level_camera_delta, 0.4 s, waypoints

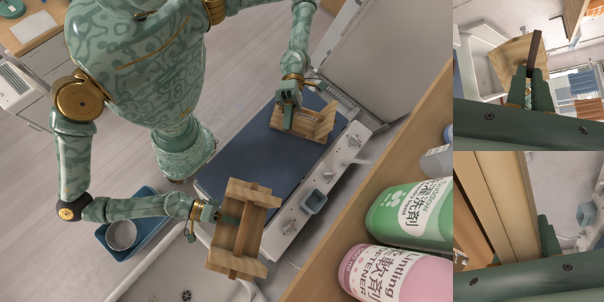R 94 691 -19, 96 0 -27, 0 100 0, 26. L 219 567 251, -17 10 -98, -53 -85 1, 9. Base. Camera 1776, 7 95 29, 100 -7 0

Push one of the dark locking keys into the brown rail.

R499499500500500499490 L431492445485489529491 B500500500
